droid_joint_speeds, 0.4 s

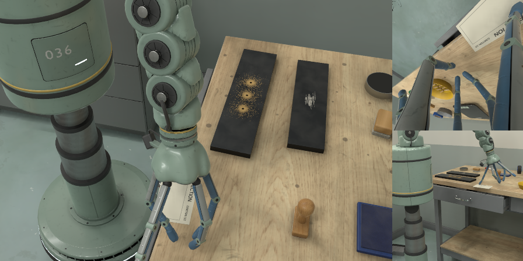R joints 4 21 -13 21 -17 5 -7, 625 23 46, 34 -16 -93, 69 71 13, 26, tips 0 -19 191, 142 -46 161, 11 16 192, -11 16 192, -137 -44 167. Torso joints 325. Camera 987 -172 776, -58 35 -74, 52 86 0

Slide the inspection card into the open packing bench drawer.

[-0.14, -0.11, 0.52, 0.24, -0.26, -0.33, -0.54, 0.86, 0.000, 0.000, 0.000, -0.009, 0.001, 0.012, 0.000, 0.000, 0.000, 0.000, 0.000, 0.000, 0.000, 0.000, 0.000, 0.000]
